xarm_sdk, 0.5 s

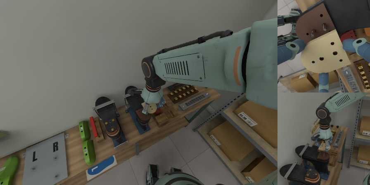R 318 203 1049, 0 -1 -100, 93 -36 0, 64, tips 0 -40 146, 35 20 146, -35 20 147. Base. Camera 46 221 1519, 59 9 -80, 14 -99 0
arm.set_servo_cartesian([317.7, 202.6, 1049.0, 180.0, 0.4, 68.8])
arm.set_gripper_position(382)
arm.move_thumb(0.0, -39.7, 146.5)
arm.move_index(34.7, 20.1, 146.5)
arm.move_middle(-34.6, 20.1, 146.6)
base.move(0.0, 0.0, 0.0)

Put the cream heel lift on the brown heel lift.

arm.set_servo_cartesian([307.7, 216.0, 1048.9, 180.0, -0.1, 68.8])
arm.set_gripper_position(294)
arm.move_thumb(0.0, -34.7, 145.3)
arm.move_index(28.6, 15.7, 144.7)
arm.move_middle(-27.5, 15.9, 144.7)
base.move(-0.2, -0.1, 0.0)
